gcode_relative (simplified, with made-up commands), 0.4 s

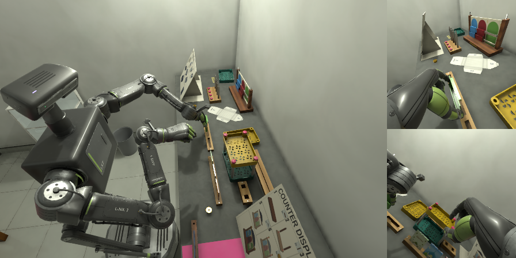R 457 91 286, 52 14 -84, 81 23 54, 13, tips 15 27 125, 15 67 126, 7 43 74, -10 40 66, -21 39 59. L 551 384 108, 41 0 -91, 0 -100 0, 53, tips 15 0 125, 15 -93 126, 6 -45 63, -10 -43 56, -22 -42 51. Base. Camera 474 -519 925, 0 72 -69, 99 -8 -8

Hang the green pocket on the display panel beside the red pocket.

T1 G91 G1 X0.0 Y0.0 Z0.0 A0.0 B0.0 C0.0 S12.1
T2 G91 G1 X-0.2 Y-0.3 Z3.1 A0.0 B0.0 C0.0 S38.0
